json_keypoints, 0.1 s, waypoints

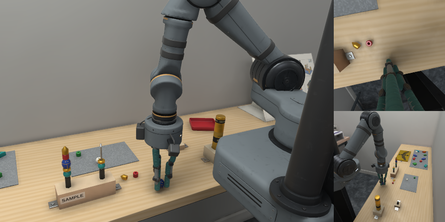R 317 212 882, 0 0 -100, 53 -84 0, 20. Camera -275 536 1393, 80 -45 -39, -47 -88 6
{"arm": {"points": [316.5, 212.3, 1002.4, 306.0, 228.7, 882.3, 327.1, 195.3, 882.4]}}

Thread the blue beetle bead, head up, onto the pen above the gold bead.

{"arm": {"points": [326.6, 239.6, 1071.3, 316.3, 254.4, 951.4, 335.3, 224.5, 951.3]}}
